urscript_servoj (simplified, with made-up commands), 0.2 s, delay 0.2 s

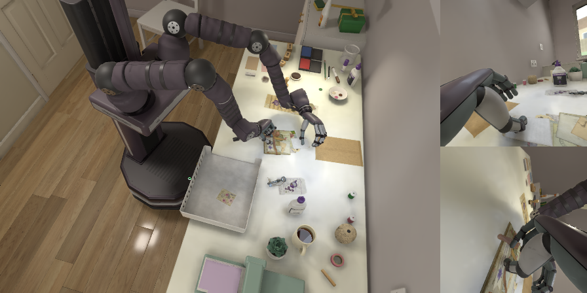R joints -20 73 -2 102 -51 -32 -55, 594 153 14, 58 23 -78, -36 93 2, 13, tips 12 21 139, 15 61 139, 7 36 71, -9 34 62, -22 33 56. L joints 24 85 -7 62 -79 -67 52, 761 210 32, 31 -74 -60, -75 19 -63, 50, tips 16 -10 139, 21 -75 141, 4 -75 141, -12 -75 136, -28 -77 121. Torso joints 539. Camera 786 -650 1131, -28 48 -83, 86 52 0
right: servoj([-0.3502, 1.2748, -0.0294, 1.7862, -0.8852, -0.5511, -0.9642])
right: rq_move(227)
right: set_thumb([0.012, 0.021, 0.139])
right: set_index([0.015, 0.061, 0.139])
right: set_middle([0.007, 0.036, 0.071])
right: set_ring([-0.009, 0.034, 0.062])
right: set_little([-0.022, 0.033, 0.056])
left: servoj([0.4274, 1.4755, -0.1261, 1.0746, -1.3739, -1.1694, 0.9036])
left: rq_move(144)
left: set_thumb([0.016, -0.010, 0.139])
left: set_index([0.021, -0.075, 0.141])
left: set_middle([0.004, -0.075, 0.141])
left: set_ring([-0.012, -0.075, 0.136])
left: set_little([-0.028, -0.077, 0.121])
set_torso([0.539])

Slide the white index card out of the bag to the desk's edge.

right: servoj([-0.3509, 1.2817, -0.0321, 1.7827, -0.8819, -0.5445, -0.9632])
right: set_thumb([0.015, 0.021, 0.139])
right: set_index([0.015, 0.061, 0.140])
right: set_middle([0.007, 0.036, 0.075])
right: set_ring([-0.009, 0.033, 0.067])
right: set_little([-0.022, 0.032, 0.060])
left: servoj([0.4294, 1.4772, -0.1274, 1.0711, -1.3752, -1.1699, 0.9009])
left: rq_move(142)
left: set_thumb([0.010, -0.009, 0.139])
